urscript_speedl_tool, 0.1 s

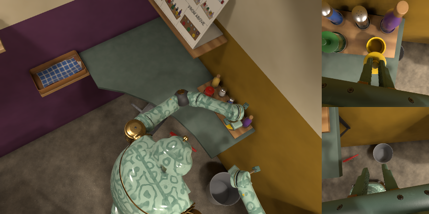R 436 1343 228, 28 93 24, 64 0 -77, 30. L 429 1345 508, 22 97 10, 42 0 -91, 14. Base. Camera 1451, 3 91 41, 100 -3 0

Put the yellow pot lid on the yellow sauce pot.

speedl(in_tool([0.000, 0.000, 0.000, 0.00, 0.00, 0.00]), a=5) # right
rq_move(187) # right
speedl(in_tool([0.029, -0.001, 0.011, 0.00, 0.00, 0.00]), a=5) # left
rq_move(255) # left
set_base([0.000, 0.000, 0.00])
